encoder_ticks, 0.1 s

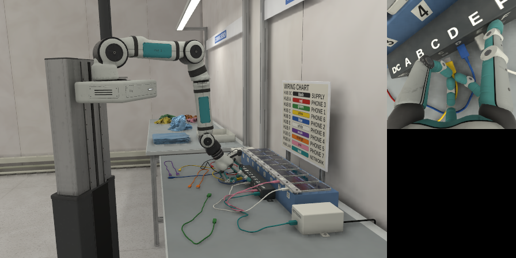R joints -44 82 93 -159 32 -7, 502 360 866, 53 25 -81, -70 -40 -59, 9, tips 0 -11 130, 98 -31 141, 9 11 132, -9 9 132, -89 -30 145. Torso joints 994. Base. Camera 730 -1177 1366, -27 95 -16, 96 27 -3
1548,2985,3106,244,2408,1970,9,0,-11,130,98,-31,141,9,11,132,-9,9,132,-89,-30,145,994,0,0,2048

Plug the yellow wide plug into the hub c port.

1544,2980,3114,246,2411,1969,8,0,-12,132,110,-36,132,7,11,132,-8,10,132,-102,-33,138,994,0,0,2048
